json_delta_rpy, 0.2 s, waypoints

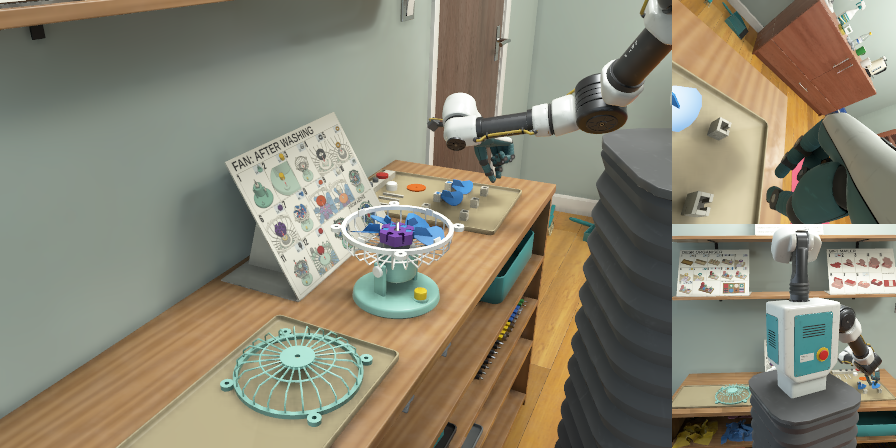R 220 -633 90, -26 8 -96, -63 -77 11, 2, tips 15 35 124, 16 60 126, 7 43 74, -10 40 66, -22 39 60. Base. Camera 461 879 627, 10 -91 -41, -99 -10 -2

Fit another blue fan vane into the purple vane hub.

{"arm": {"position": {"x": 0.0, "y": -1.4, "z": -0.9}, "rotation": {"roll": 0.1, "pitch": -0.1, "yaw": 0.0}, "grip": 0.03, "thumb": {"thumb_x": -0.1, "thumb_y": 0.0, "thumb_z": 0.0}, "index": {"index_x": 0.0, "index_y": -0.2, "index_z": -0.1}, "middle": {"middle_x": 0.0, "middle_y": 0.0, "middle_z": 0.1}, "little": {"little_x": 0.3, "little_y": 0.0, "little_z": 0.1}}, "base": {"forward": -7.5, "left": -15.6, "turn_left": 1.3}}
